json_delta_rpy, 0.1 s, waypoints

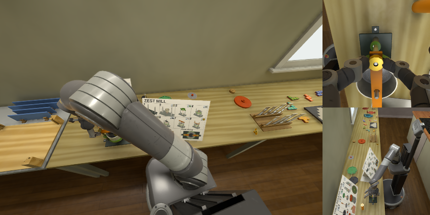R 442 440 173, 1 0 -100, 97 -23 1, 19, tips 0 -23 175, 30 95 176, 0 19 177, -30 97 176. Base. Head -16 52. Camera 13 136 826, 60 -17 -78, -28 -96 0

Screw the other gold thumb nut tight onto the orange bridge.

{"arm": {"position": {"x": 0.1, "y": 0.1, "z": 0.9}, "rotation": {"roll": -0.1, "pitch": 0.1, "yaw": -0.5}, "grip": 0.04, "thumb": {"thumb_x": 0.0, "thumb_y": 0.0, "thumb_z": 1.0}, "index": {"index_x": 0.0, "index_y": 0.1, "index_z": -0.1}, "middle": {"middle_x": 0.0, "middle_y": -1.0, "middle_z": 0.0}, "ring": {"ring_x": 0.0, "ring_y": -0.4, "ring_z": 0.2}}, "base": {"forward": 0.2, "left": 0.0, "turn_left": 0.0}, "head": {"pan": 0.1, "tilt": 0.0}}
